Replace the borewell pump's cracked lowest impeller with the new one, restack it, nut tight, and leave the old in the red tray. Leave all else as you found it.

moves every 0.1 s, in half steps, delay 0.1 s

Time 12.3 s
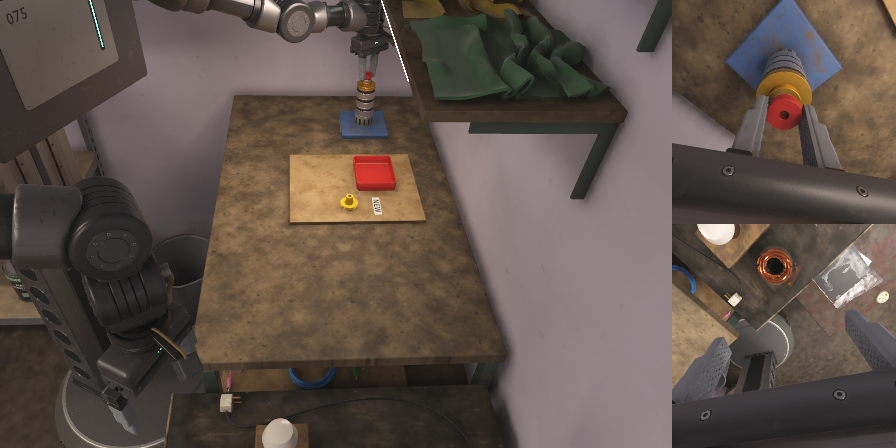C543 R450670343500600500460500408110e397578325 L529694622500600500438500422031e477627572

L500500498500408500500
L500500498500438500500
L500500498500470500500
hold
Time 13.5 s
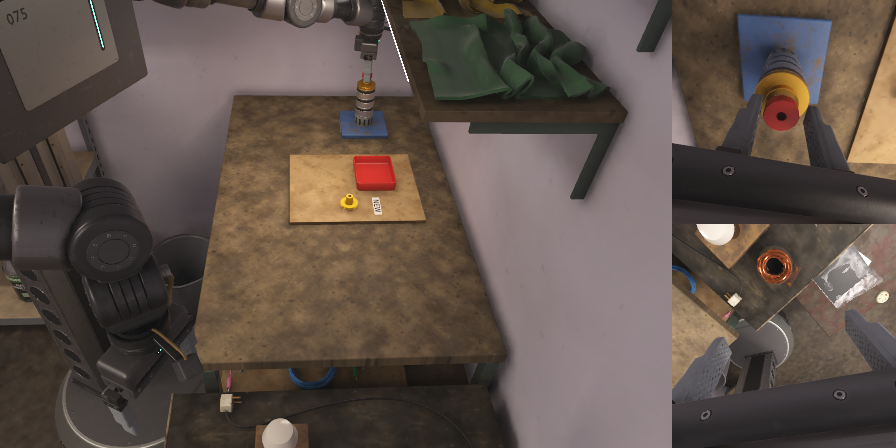C543 R450670343500600500460500408110e397578325 L529695622500600500483500401041e479623572

L500500500500588498500
L500500500500608500500
L500500500500616500500
L500498500500620500500
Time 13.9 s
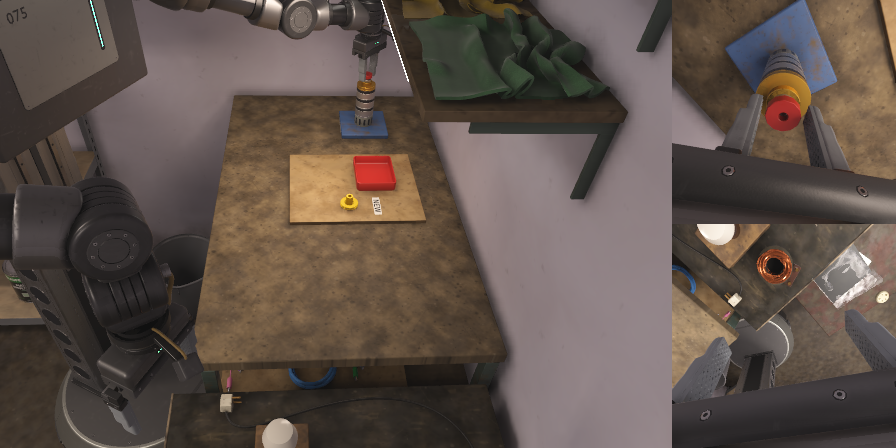C543 R450670343500600500460500408110e397578325 L529694622500600500424500435041e475631572

L498500500500620500500
L498500500500620500500
L500500500498618500500
L500500500498618500500
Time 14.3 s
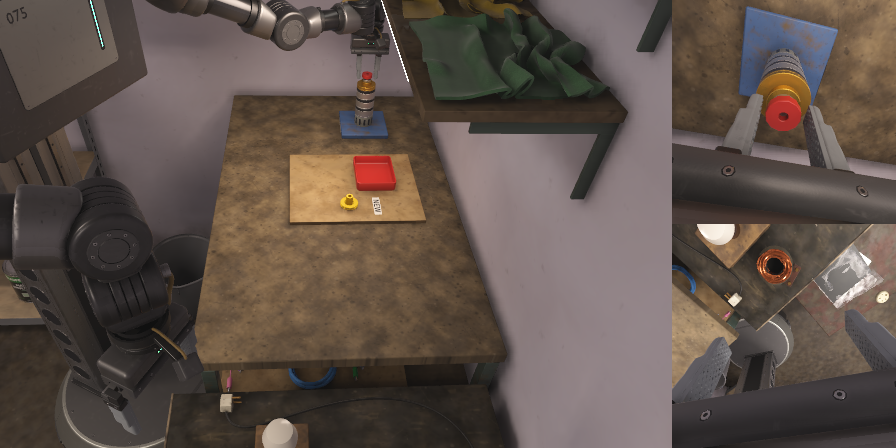C543 R450670343500600500460500408110e397578325 L529695622500600500401500515041e470637573

L500500500500618500500
L500500500500620498500
L500500500500620498500
L498500500500620500500
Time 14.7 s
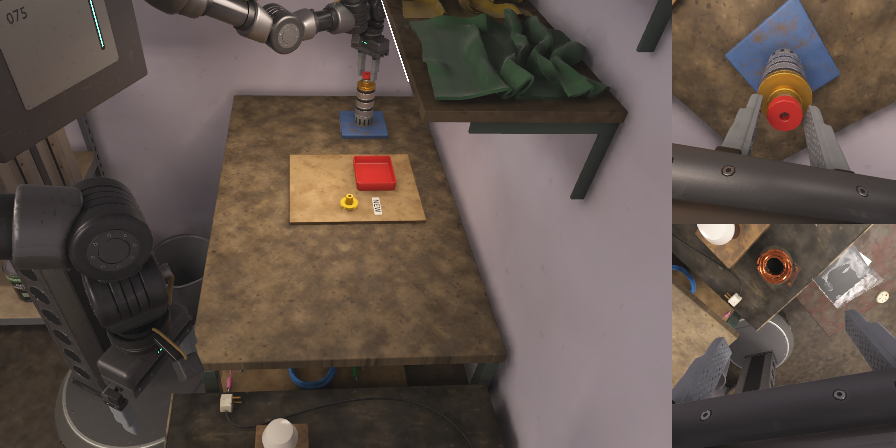C543 R450670343500600500460500408110e397578325 L529695622500600500445500584041e467640575

L500500500500618500500
L500498500500618500500
L500500500500620500500
L500500500500620500500
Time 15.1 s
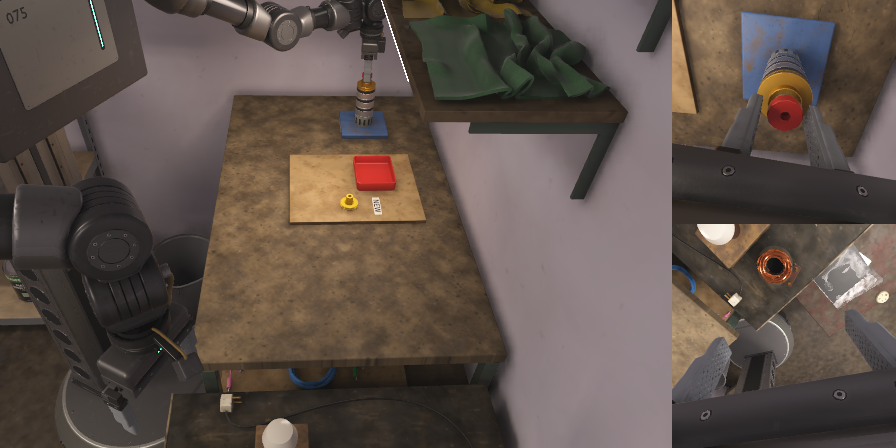C543 R450670343500600500460500408110e397578325 L529695622500600500526500596041e466638578

L500500500498618500500
L500498500498618500500
L500498500500620500500
L500498500500618500500
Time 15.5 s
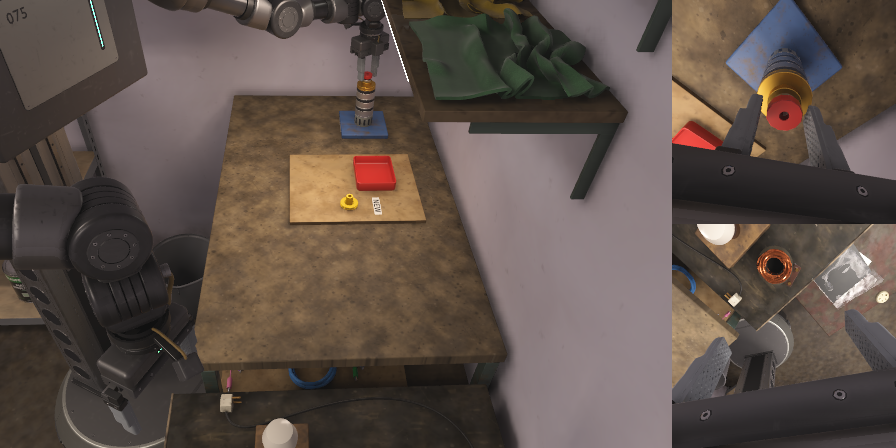C543 R450670343500600500460500408110e397578325 L529695622500600500590500544041e466631583

L500498500500618500500
L500498500500616500500
L498500500500600500500
L498500500498580500500
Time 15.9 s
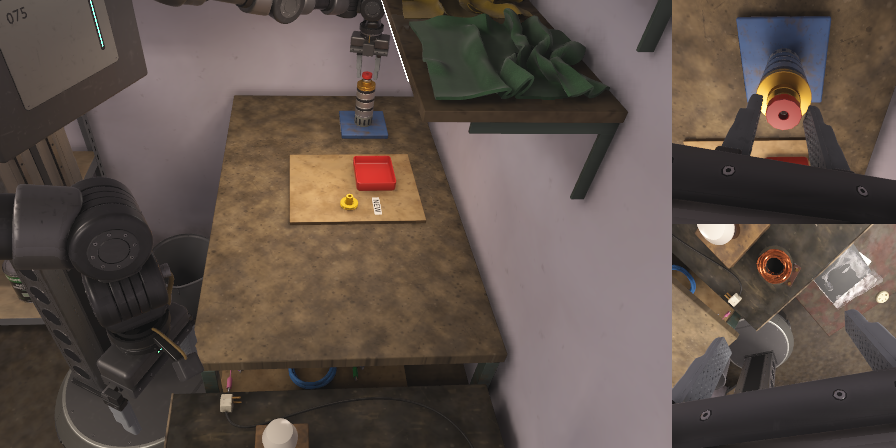C543 R450670343500600500460500408110e397578325 L529695622500600500594500467041e468623586

L500500500498546500500
hold
hold
hold
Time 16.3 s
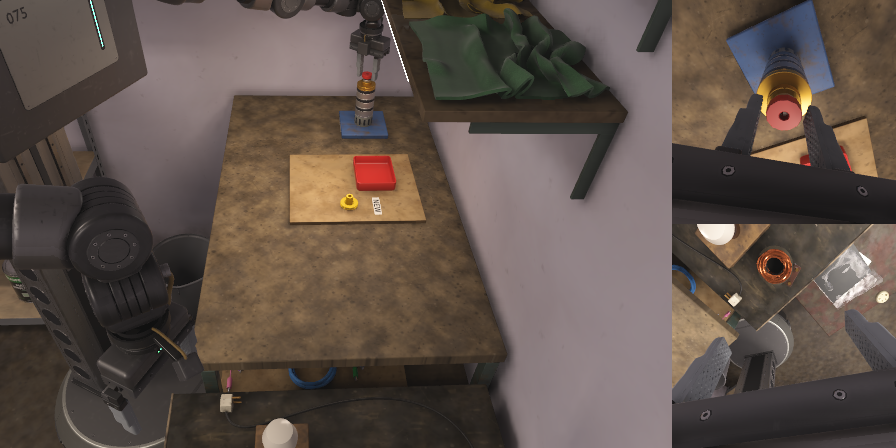C543 R450670343500600500460500408110e397578325 L529695622500600500586500448041e468622587

L500498500500500500460
hold
hold
hold
L500500500500484498500
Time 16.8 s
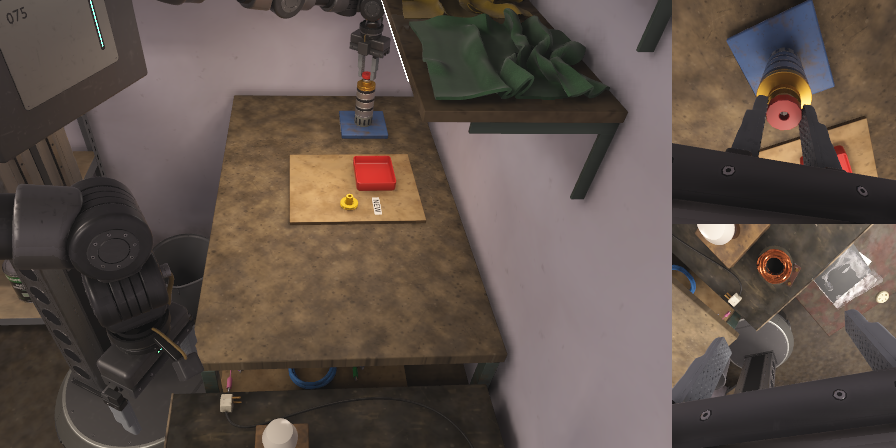C543 R450670343500600500460500408110e397578325 L529695622500600500586500448031e468622587

L500500500500458500500e492518497
L500500500500426500500
L500500500500402500500
L500500500500386500500
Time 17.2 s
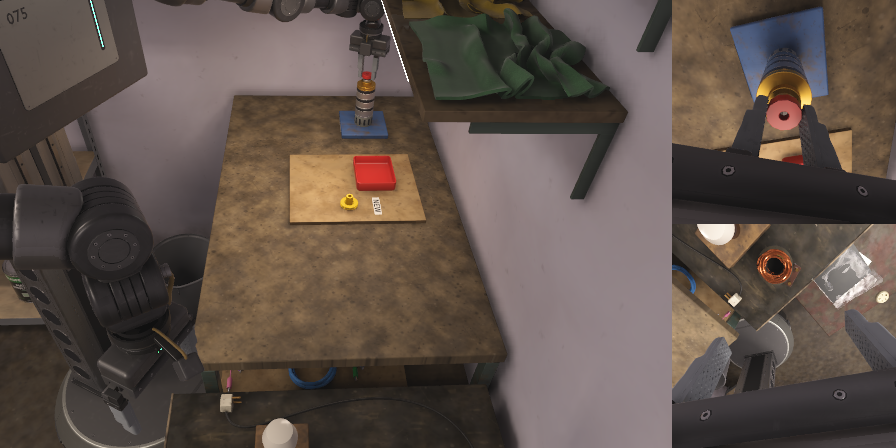C543 R450670343500600500460500408110e397578325 L529695622500600500598500482031e467626586

L500500500500382500500
L500500500500380500500
L500500500500380500500
L500500500500378500500
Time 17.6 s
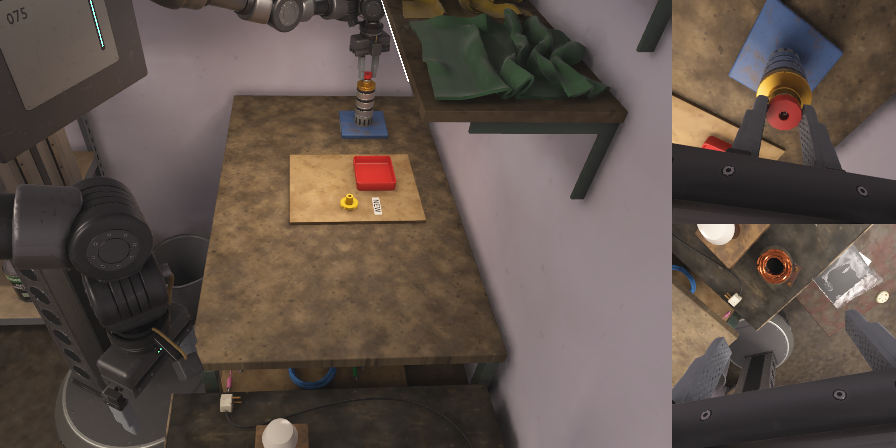C543 R450670343500600500460500408110e397578325 L529694622500600500579500561031e466633582

L498500498500380500500
L498500498500382500500
L498500498500382500500
L498500498500380500500
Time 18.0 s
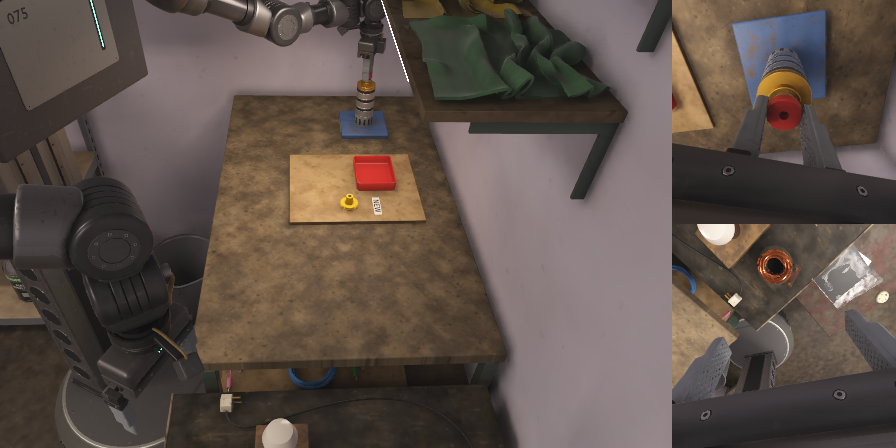C543 R450670343500600500460500408110e397578325 L529694622500600500507500600031e466639577

L498500498500380500500
L498500498500380500500
L498500498500380500500
L498500498498380500500
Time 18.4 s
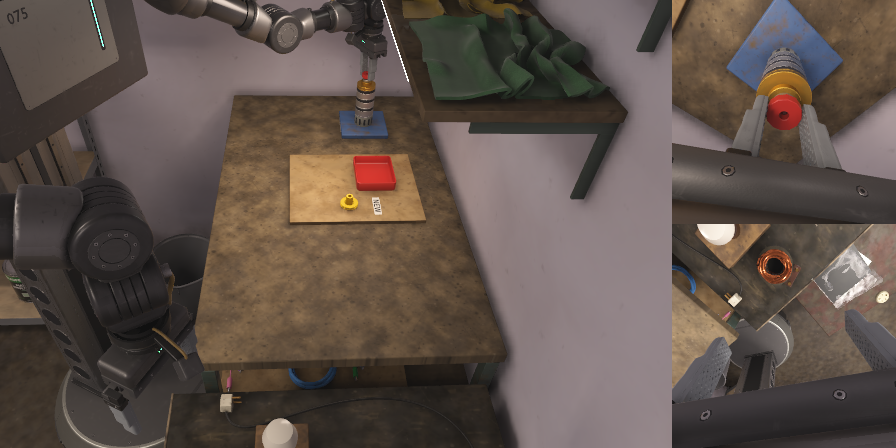C543 R450670343500600500460500408110e397578325 L529694622500600500430500571031e467640574

L498500498498380500500
L498500498498380500500
L498500498498382500500
L500500498500380500500
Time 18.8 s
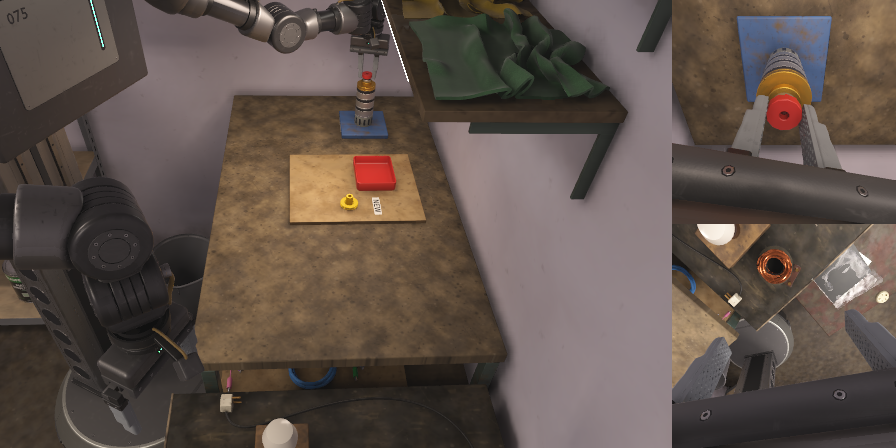C543 R450670343500600500460500408110e397578325 L529694622500600500400500495031e471637573

L500500498500380500500
L500500498500380500500
L500500498500380500500
L500500498500390500500
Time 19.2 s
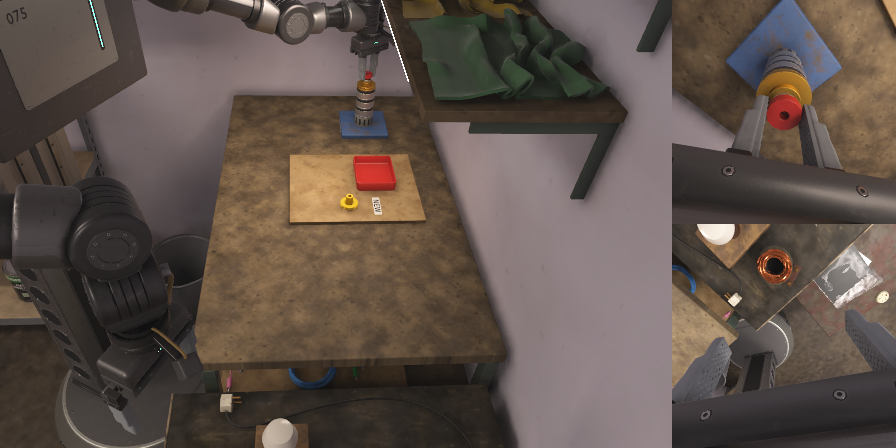C543 R450670343500600500460500408110e397578325 L529694622500600500438500422031e476629572

L500500498500410500500
L500500498500438500500
L500500498500470500500
hold
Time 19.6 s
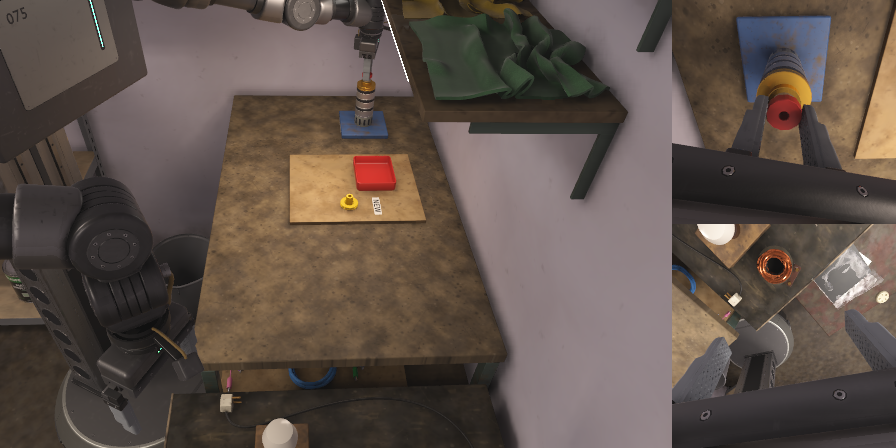C543 R450670343500600500460500408110e397578325 L529694622500600500490500401031e479623572

hold
L500500498500502500510
L500500498500502500509
hold
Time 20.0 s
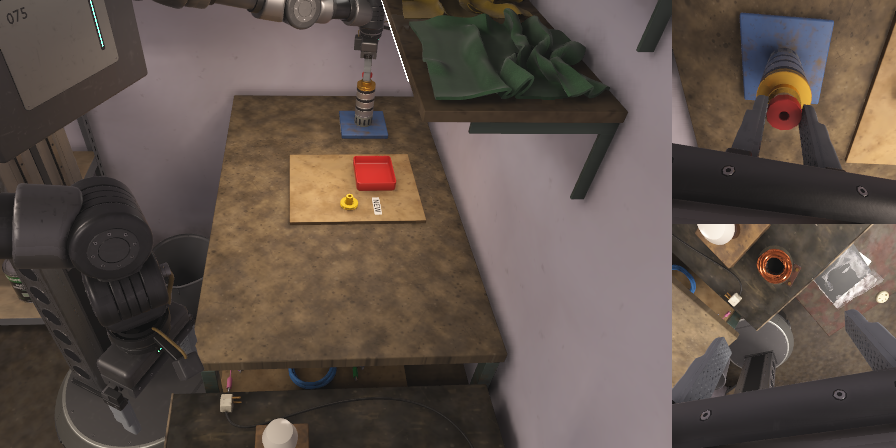C543 R450670343500600500460500408110e397578325 L529694622500600500491500400039e479623572

hold
L498500502500506500500
L498500502500528500500
L500500502500558500500
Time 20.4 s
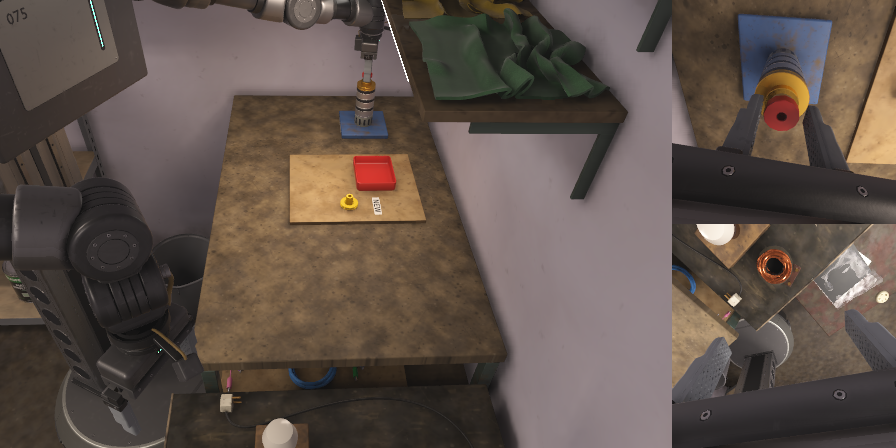C543 R450670343500600500460500408110e397578325 L529694622500600500488500401040e478624572

L500500500500588500500
L500500500500608500500
L500500500500618500500
L500500500500620500500
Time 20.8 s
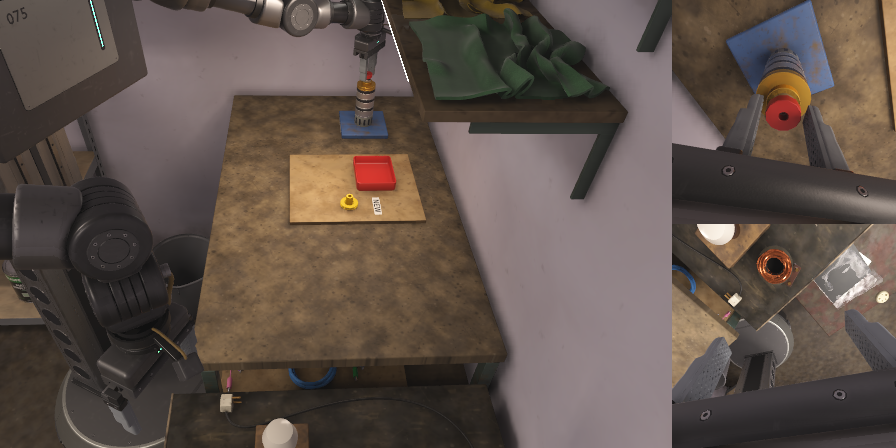C543 R450670343500600500460500408110e397578325 L529694622500600500431500428040e475630572

L498500500498618500500
L498500500498618500500
L500498500500620498500
L500500500500620498500
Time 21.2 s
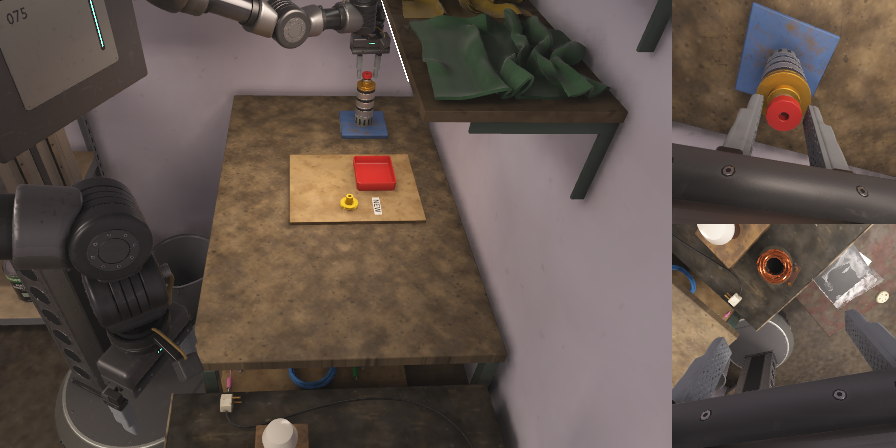C543 R450670343500600500460500408110e397578325 L529694622500600500400500504040e470637573

L498500500500618500500
L500500500500618500500
L500500500500618500500
L500500500500618500500
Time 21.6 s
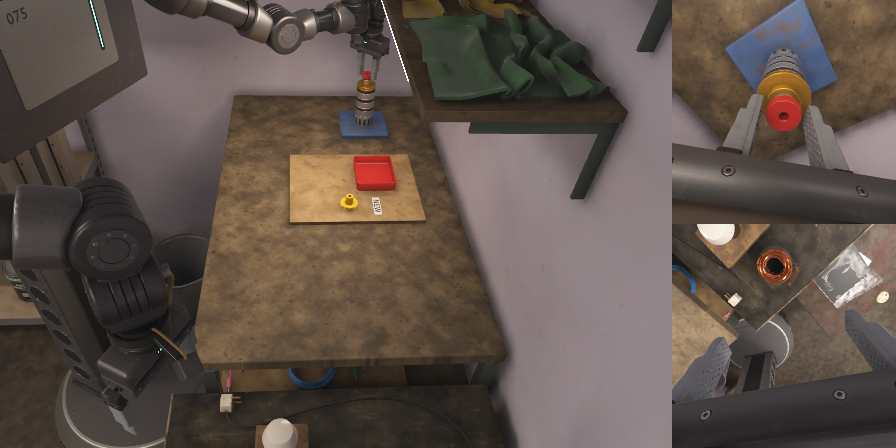C543 R450670343500600500460500408110e397578325 L529694622500600500437500578040e467640575

L500500500500618500500
L500500500498620500500
L500498500498620500500
L500498500500620500500
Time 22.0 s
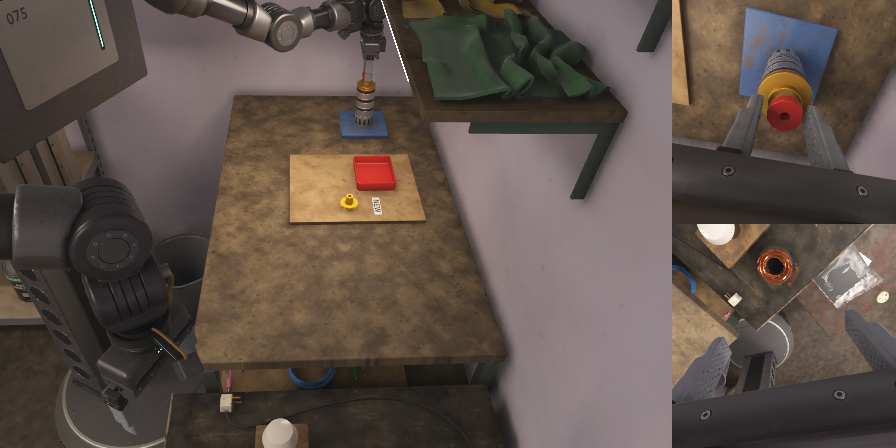C543 R450670343500600500460500408110e397578325 L529694622500600500516500599040e466638578

L500500498500618498500
L500500500500618500500
L500498500500618500500
L498498500500620500500
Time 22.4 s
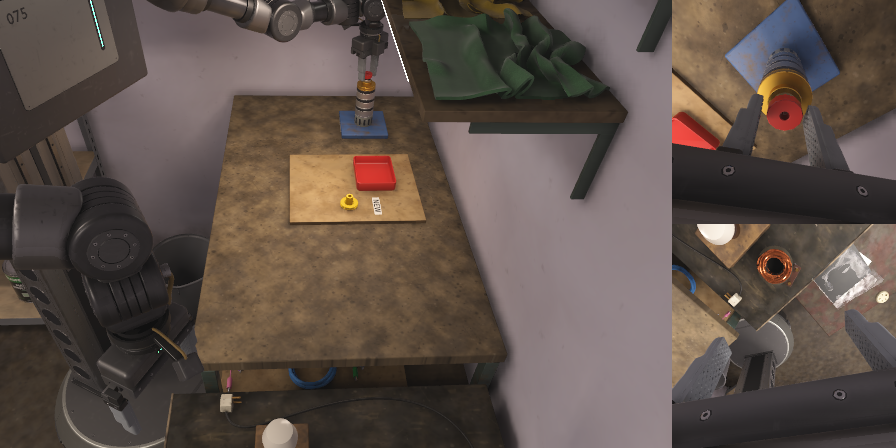C543 R450670343500600500460500408110e397578325 L529694622500600500584500553040e466632583

L498500500498620500500
L500500500498616500500
L500498500500600500500
L500498500500578500500
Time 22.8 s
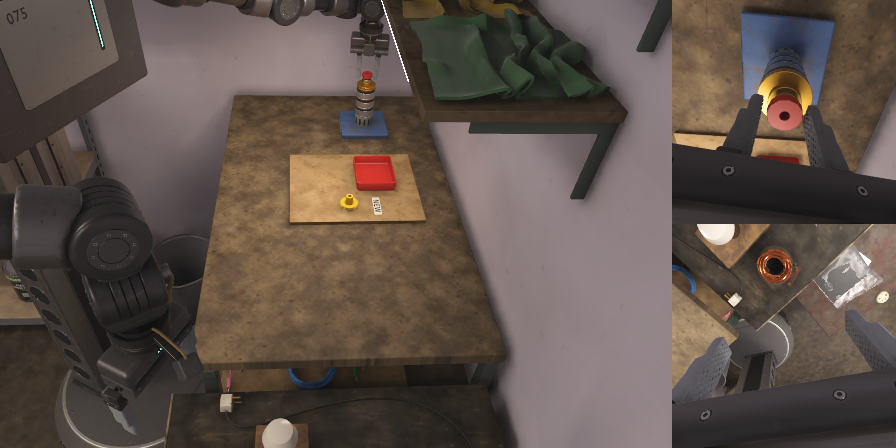C543 R450670343500600500460500408110e397578325 L529694622500600500597500474040e468624586

L500498500500544500500
L500500500500516500500
hold
L500500500
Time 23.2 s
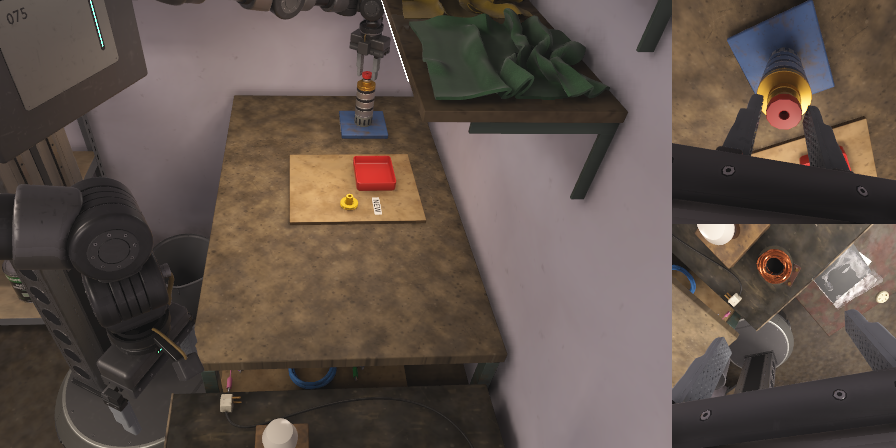C543 R450670343500600500460500408110e397578325 L529694622500600500586500448040e468622587

hold
L500500500500500500460
hold
hold
hold
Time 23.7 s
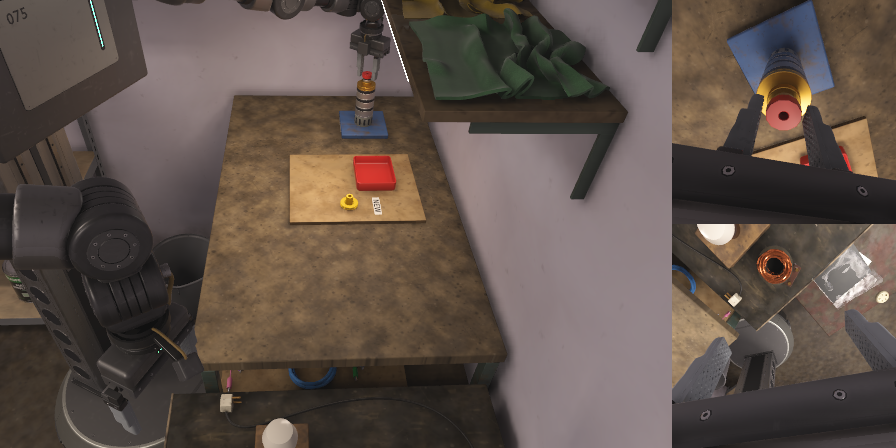C543 R450670343500600500460500408110e397578325 L529694622500600500586500448031e468622587

hold
hold
L500498500500484498500
L500498500500458498500
L500498500500426500500e492520495
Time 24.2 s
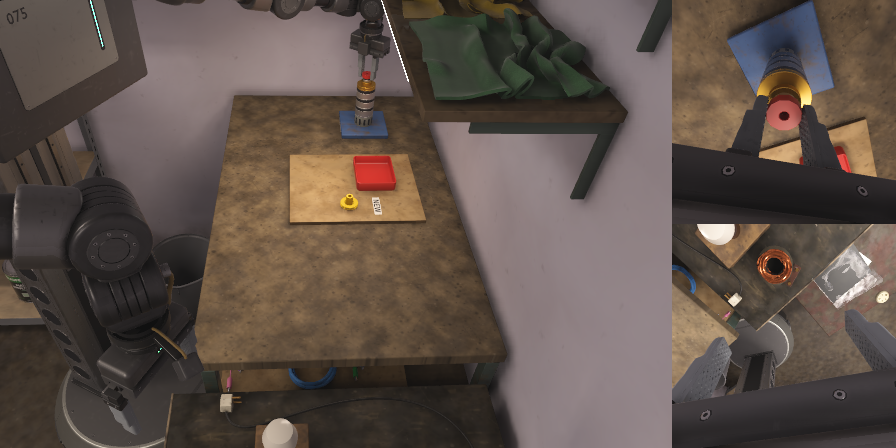C543 R450670343500600500460500408110e397578325 L529694622500600500587500451031e468622587

L500498500500400498500
L500498500500386498500
L500498500500382500500
L500498500500380498500
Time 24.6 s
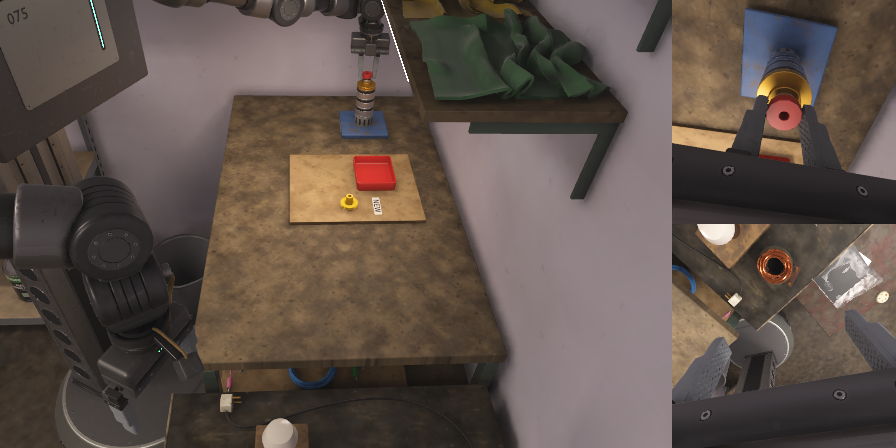C543 R450670343500600500460500408110e397578325 L529694622500600500597500523031e467629584

L500498500500380498500e495546473
L500498500500378500500
L498498500500380500500
L498498498500382500500
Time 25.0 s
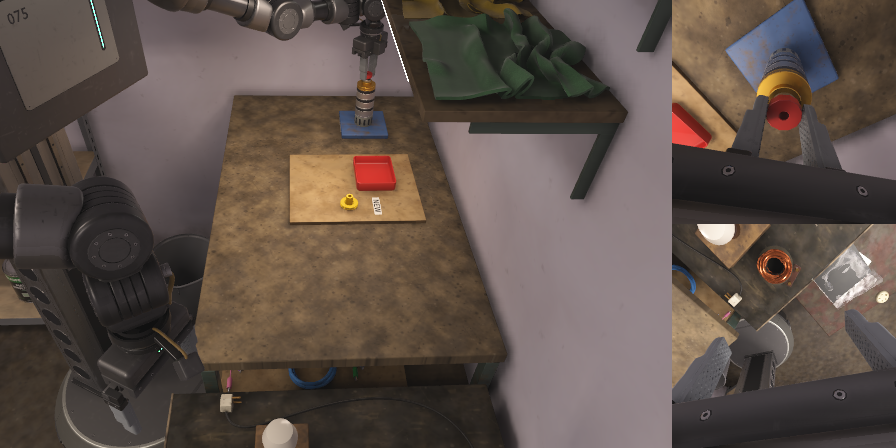C543 R450670343500600500460500408110e397578325 L529694622500600500547500588031e466636579

L498498498500380500500
L498498498500380500500
L498498498500380500500
L498498498500380500500
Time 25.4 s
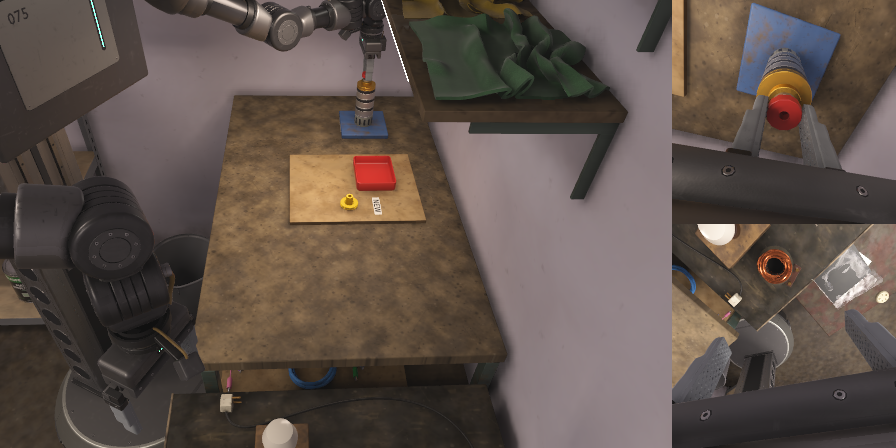C543 R450670343500600500460500408110e397578325 L529694622500600500465500594031e467640575

L498498498500380500500
L498498498500382500500
L498498498500380500500
L498498498500380500500
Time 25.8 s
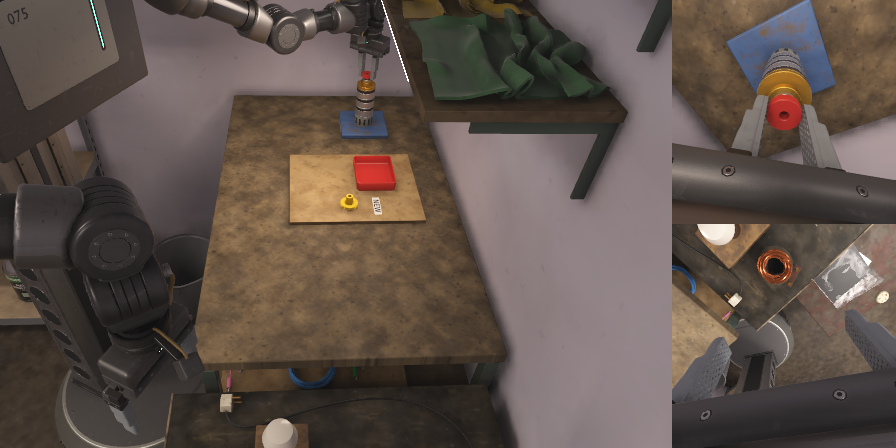C543 R450670343500600500460500408110e397578325 L529694622500600500407500537031e469639573

L498498498500380500500
L498498498500382500500
L500498498500380500500
L500498498500380500500
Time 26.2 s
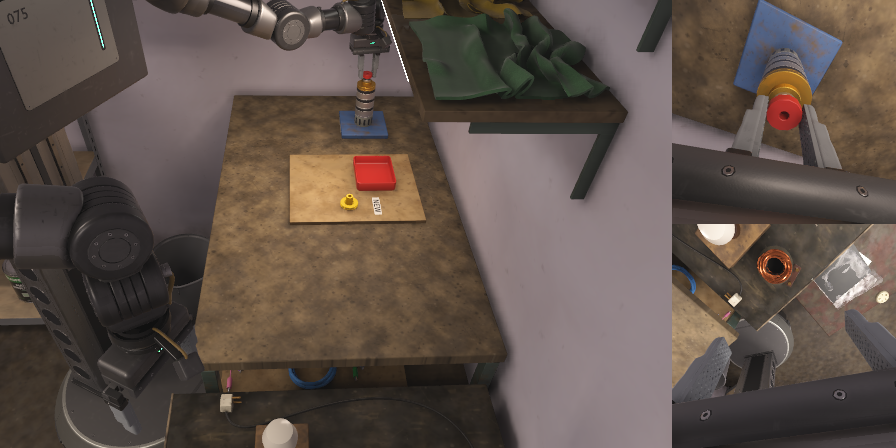C543 R450670343500600500460500408110e397578325 L529694622500600500407500464031e472635572

L500498498500382500500
L500498498500390500500
L500498498498408500500
L500500498498438500500
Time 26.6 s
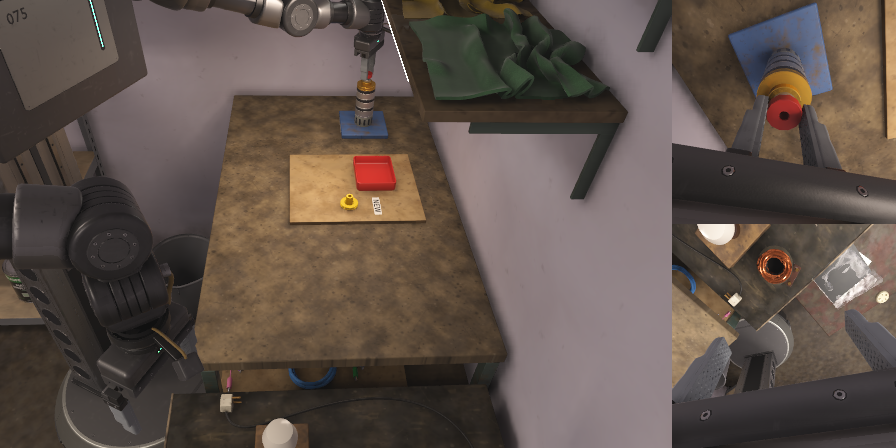C543 R450670343500600500460500408110e397578325 L529694622500600500471500404031e478625572

L500500498500470500500
hold
hold
hold
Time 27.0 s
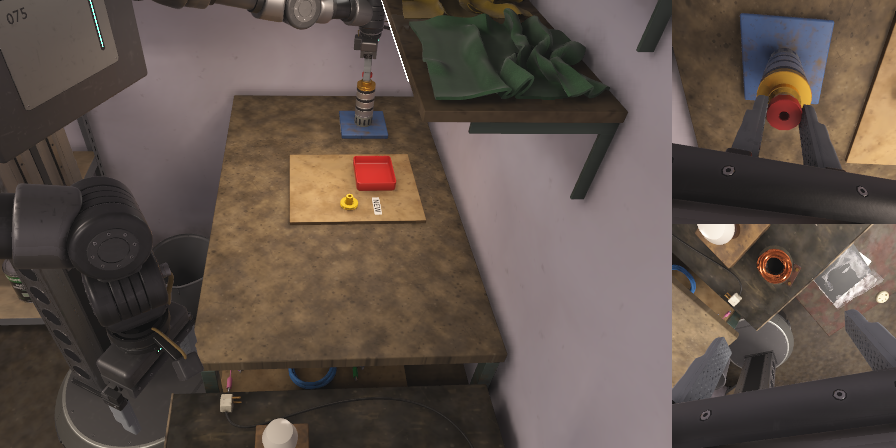C543 R450670343500600500460500408110e397578325 L529694622500600500491500400031e479623572

L500500498500502500510
hold
hold
hold
L500498500500516500500
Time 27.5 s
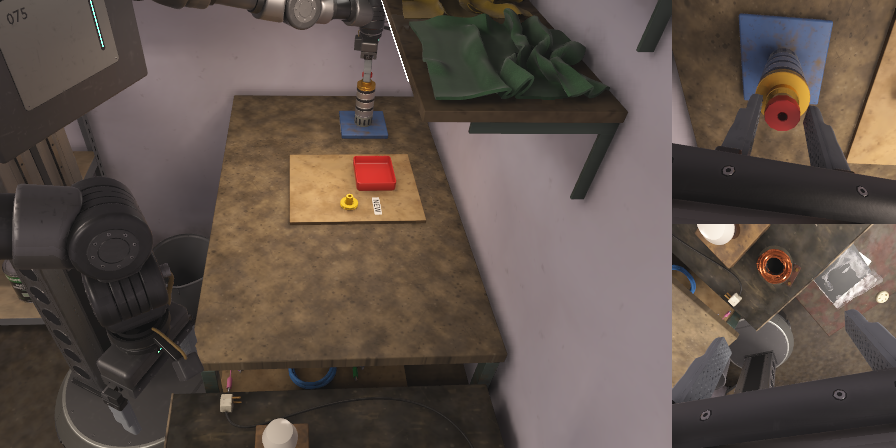C543 R450670343500600500460500408110e397578325 L529694622500600500491500400041e479623572

L500498502500544500500
L498500502500574500500
L498500502500600500500e480540498
L500500500500614500500
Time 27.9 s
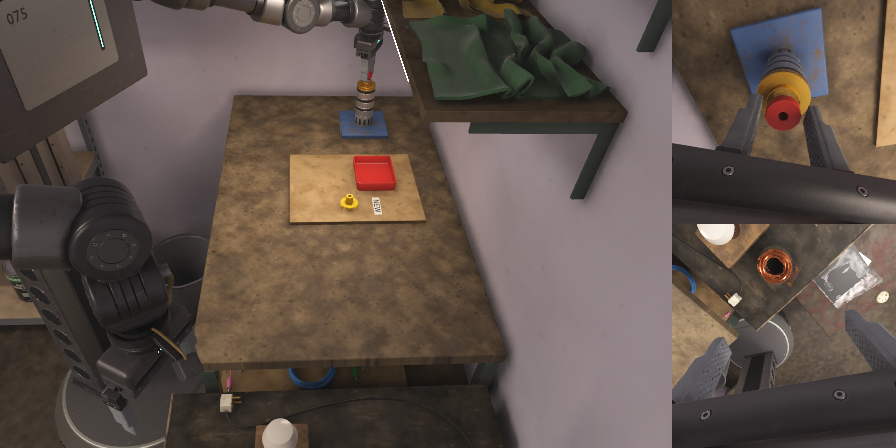C543 R450670343500600500460500408110e397578325 L529694622500600500447500415041e477628572

L500500500500618500500
L500500498500618500500
L498500500500620500500
L498500500500618500500
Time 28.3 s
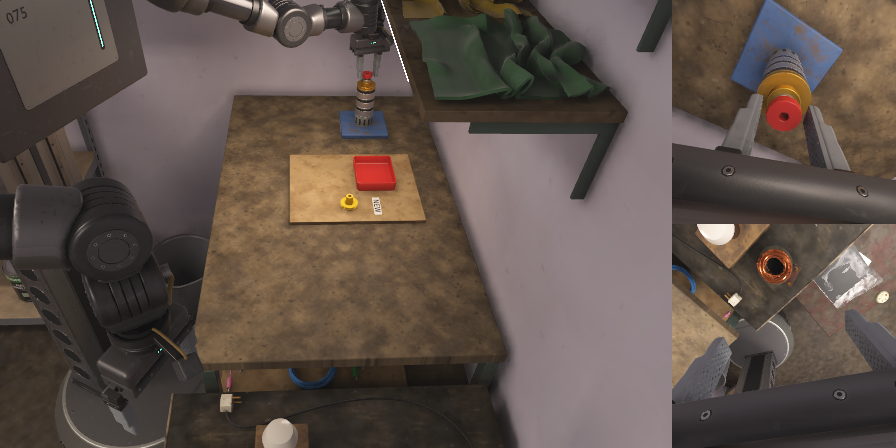C543 R450670343500600500460500408110e397578325 L529694622500600500404500473041e473634572

L500500500498618500500
L500500500498620500500
L500500500500618500500
L500500500500620498500
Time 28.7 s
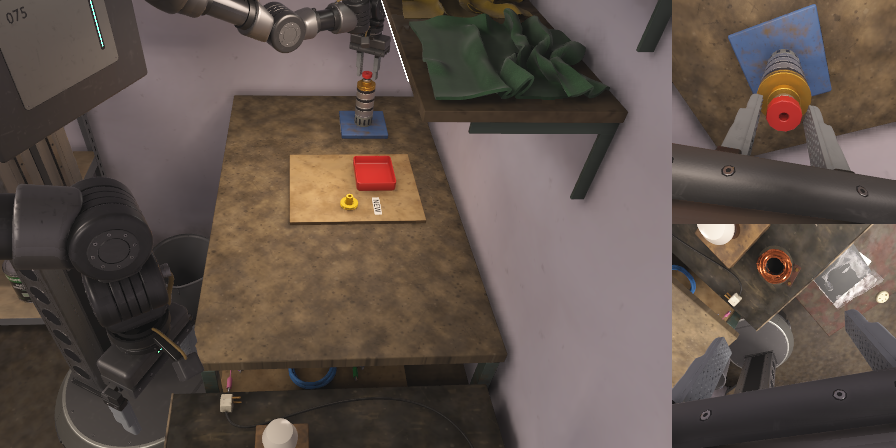C543 R450670343500600500460500408110e397578325 L529694622500600500422500562041e468639574

L500500500500620500500
L500498500500618500500
L500500500500618500500
L500500500500618500500
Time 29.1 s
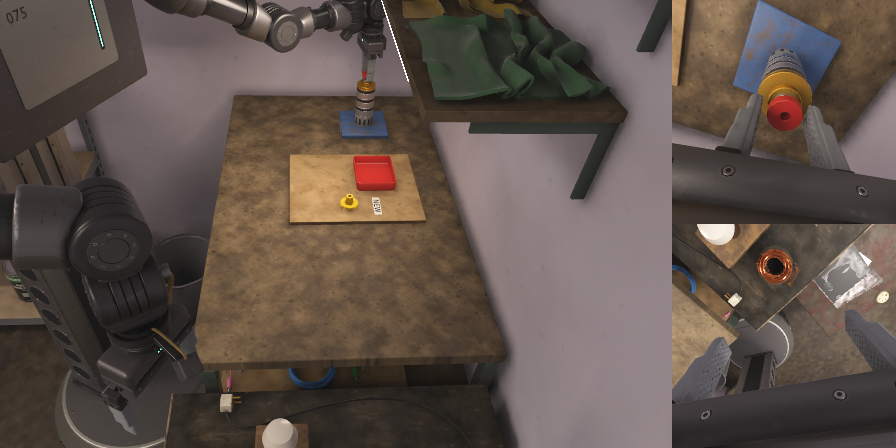C543 R450670343500600500460500408110e397578325 L529694622500600500495500600041e466639576

L500500500500618500500
L500498500498618500500
L500498500498620500500
L500498500500618500500
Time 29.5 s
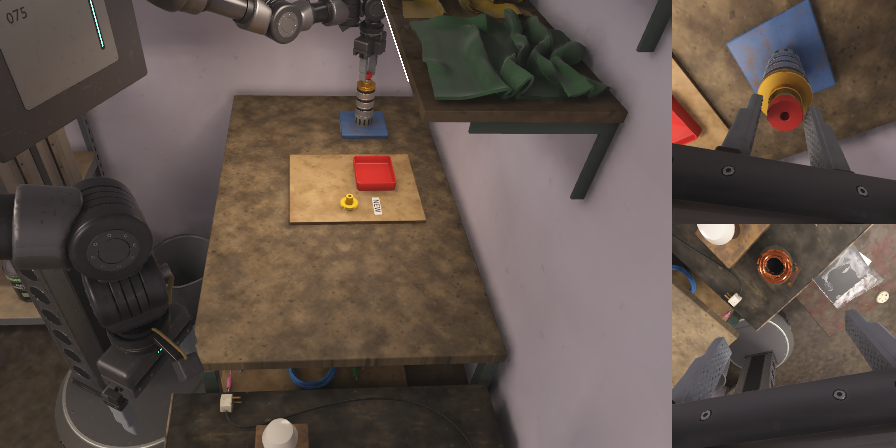C543 R450670343500600500460500408110e397578325 L529694622500600500571500570041e466634581

L498500500500620500500
L498500500500618500500
L500498500498618500500
L500500500498608500500
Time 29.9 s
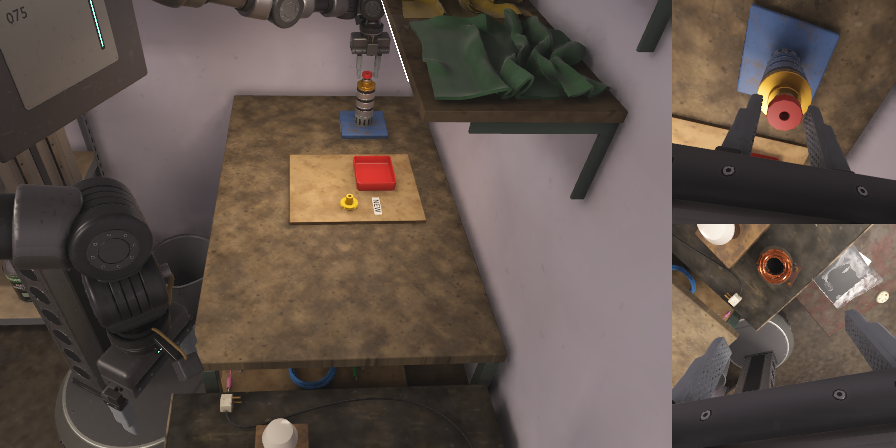C543 R450670343500600500460500408110e397578325 L529694622500600500600500492041e467625586

L500498500500590500500
L500500500500562498500
L500498500500530498500
hold
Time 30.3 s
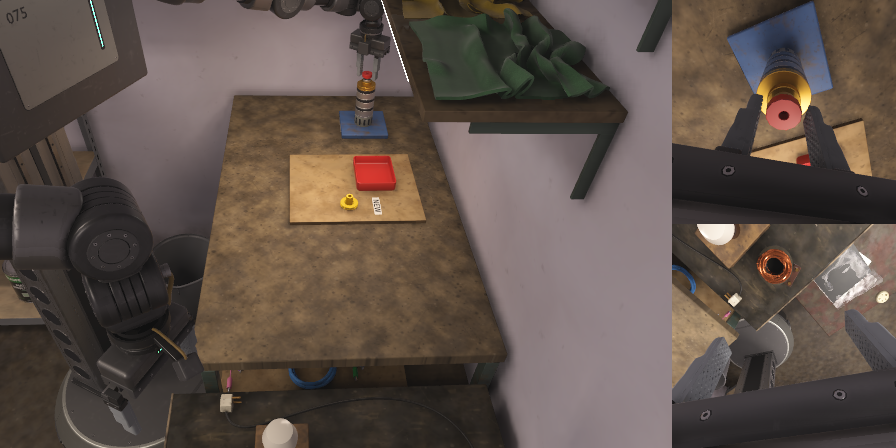C543 R450670343500600500460500408110e397578325 L529694622500600500586500448041e468622587

hold
hold
L500500500500500502460
hold
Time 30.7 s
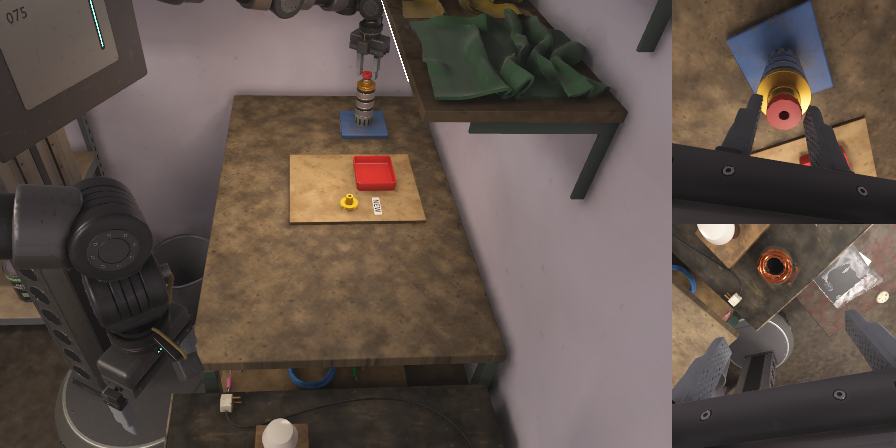C543 R450670343500600500460500408110e397578325 L529694622500600500586500448041e468622587

L500500500500500500500
hold
hold
hold
L500500500500484500500e496512498
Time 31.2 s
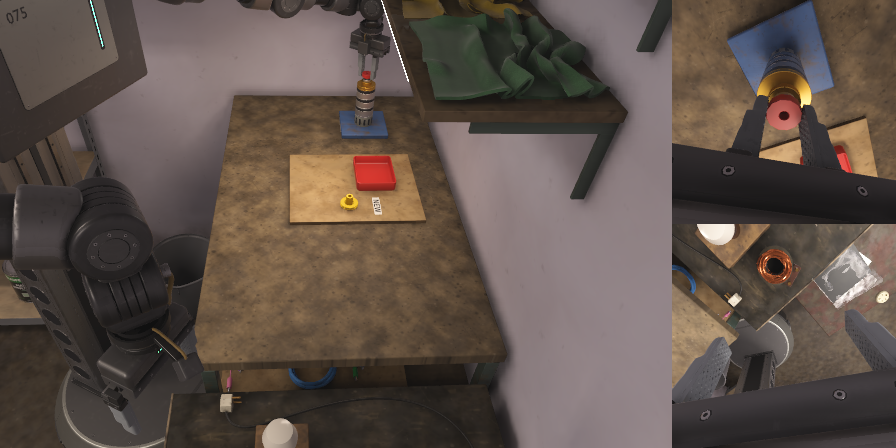C543 R450670343500600500460500408110e397578325 L529694622500600500586500448031e468622587

L500500500500458500500
L500500500500426500500
L500500500500400500500
L500500500500386500500
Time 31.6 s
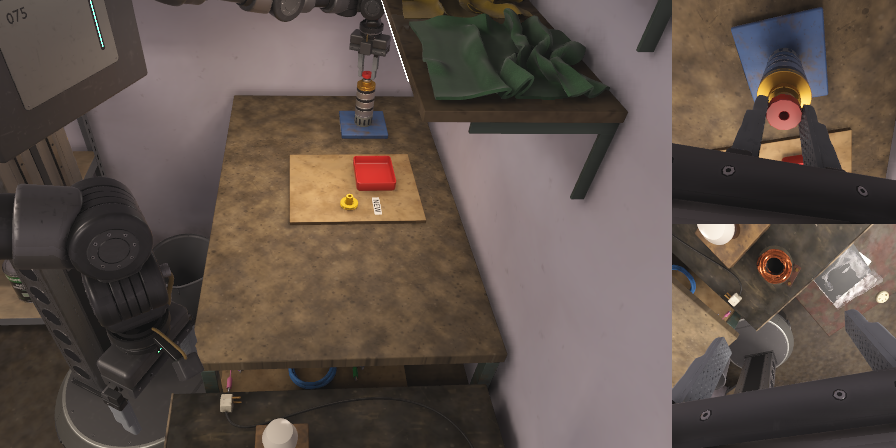C543 R450670343500600500460500408110e397578325 L529694622500600500596500474031e468624586

L500500500500382500500
L500500500500380500500e495546475
L500500500500380500500
L500500500500380500500
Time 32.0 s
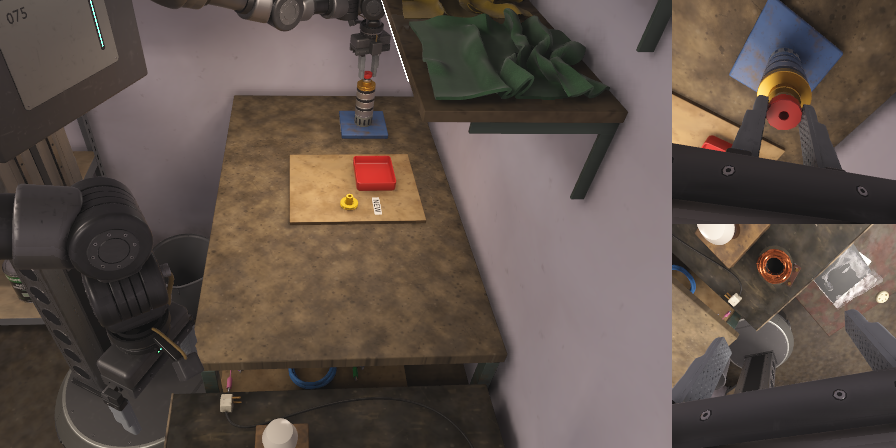C543 R450670343500600500460500408110e397578325 L529694622500600500579500561031e466633581

L498500498500380500500
L498500498500380500500
L498500498500380500500
L498500498500380500500
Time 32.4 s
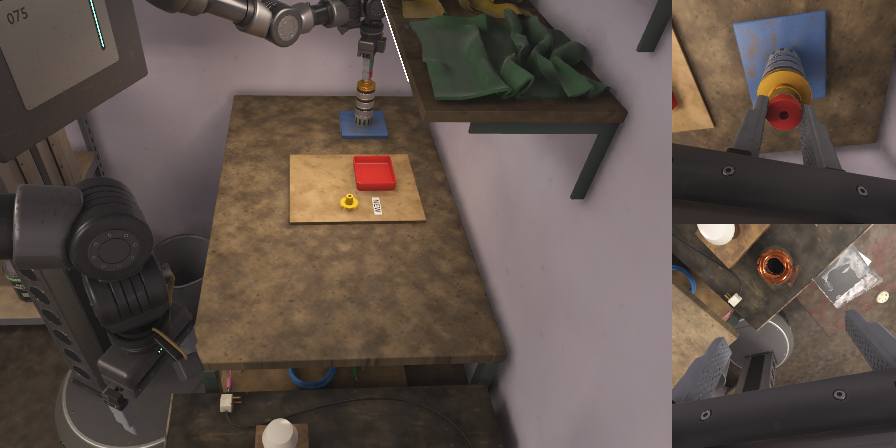C543 R450670343500600500460500408110e397578325 L529694622500600500506500600031e466639577

L498500498500382500500
L498500498500380500500
L498500498500380500500
L498500498500382500500
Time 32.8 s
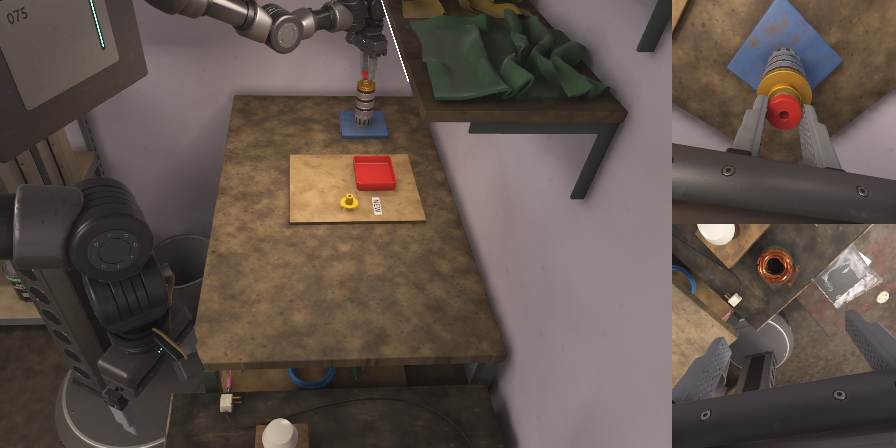C543 R450670343500600500460500408110e397578325 L529694622500600500430500571031e468640574

L498500498500382500500
L498500498500382500500
L498500498500380500500
L498500498498382500500
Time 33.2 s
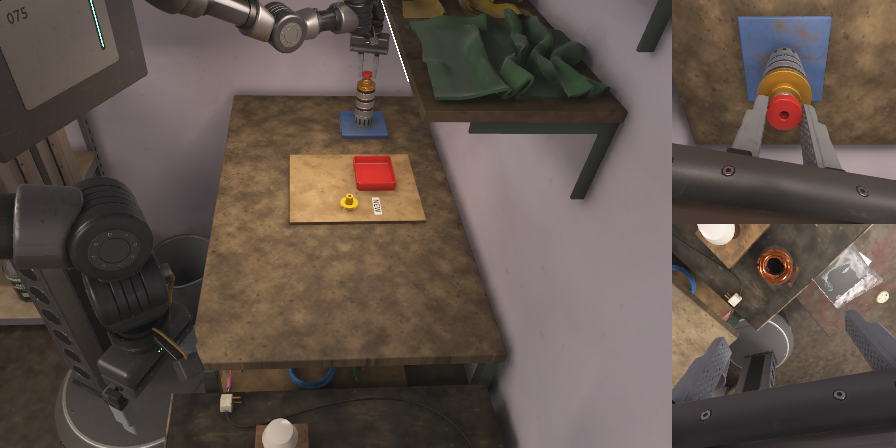C543 R450670343500600500460500408110e397578325 L529694622500600500400500495031e471637573

L500500498498380500500
L500500498500380500500
L500500498500380500500e524460499
L500500498498390500500
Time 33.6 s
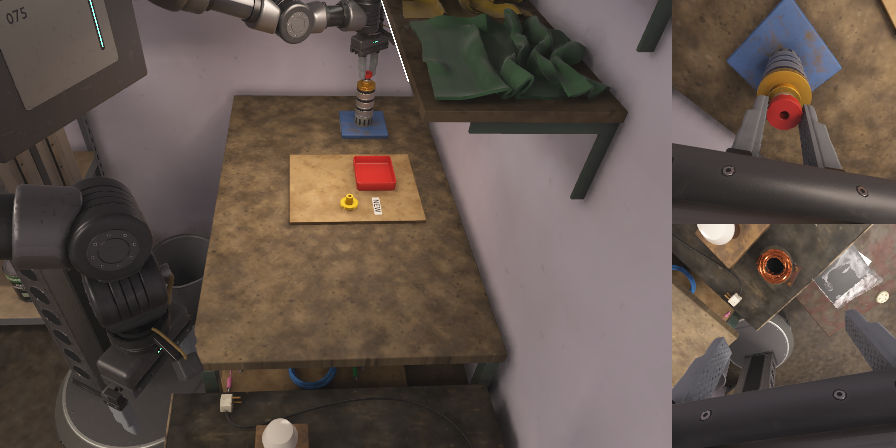C543 R450670343500600500460500408110e397578325 L529694622500600500430501429031e475631572

L500500498498408500500
L500500498500438500500
L500500498500470500500
hold
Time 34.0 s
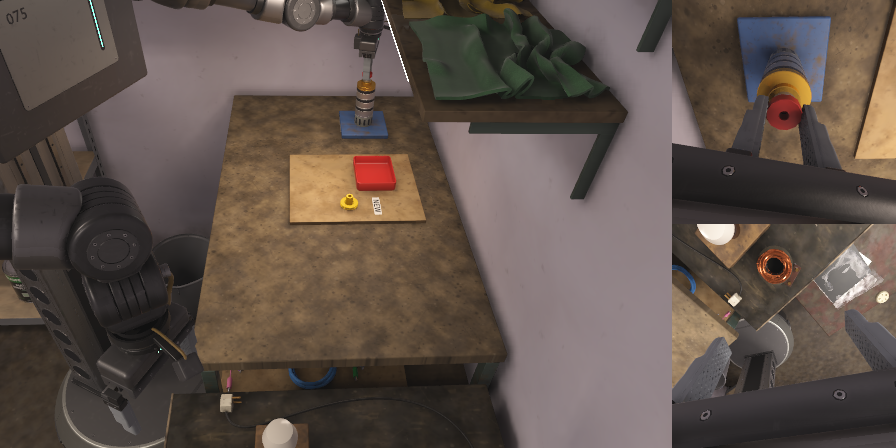C543 R450670343500600500460500408110e397578325 L529694622500600501489501401031e479624572

hold
L500500498498502500510
hold
hold
